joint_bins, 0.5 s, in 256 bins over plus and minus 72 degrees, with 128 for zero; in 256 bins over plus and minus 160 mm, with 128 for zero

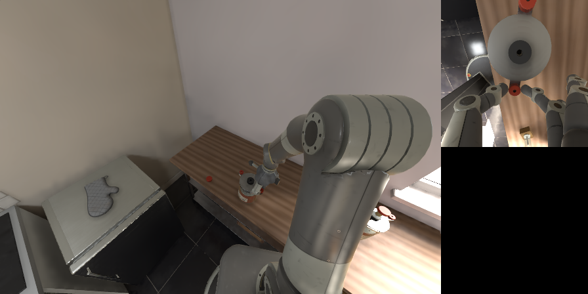R joints -12 16 -8 129 -6 40 28, 462 30 178, 0 0 -100, 79 -61 0, 25, tips 0 -25 175, 30 108 170, 0 23 178, -30 102 173. Torso joints 899. Base. Camera 21 171 883, 71 13 -69, 18 -98 0

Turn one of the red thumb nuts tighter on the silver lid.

129 124 130 124 123 138 116 85 128 119 128 128 140 118 128 137 128 128 146 116 128 128 128 128
